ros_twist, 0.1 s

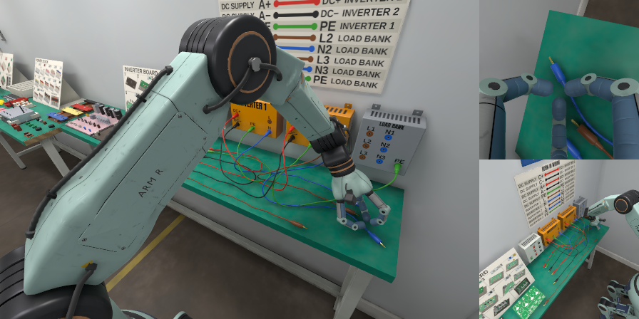R 467 -322 34, -17 -59 -79, 20 76 -61, 16, tips 0 -16 133, 13 8 133, -14 8 133. Camera -2 -275 519, 66 47 -58, 55 -84 -6

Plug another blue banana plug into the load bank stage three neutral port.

twist: {linear: {x: 0.002, y: -0.026, z: -0.030}, angular: {x: -0.01, y: -0.04, z: -0.09}}
gripper: {position: 0.016}
thumb: {thumb_x: 0.000, thumb_y: 0.000, thumb_z: 0.000}
index: {index_x: 0.000, index_y: 0.000, index_z: 0.000}
middle: {middle_x: 0.000, middle_y: 0.000, middle_z: 0.000}
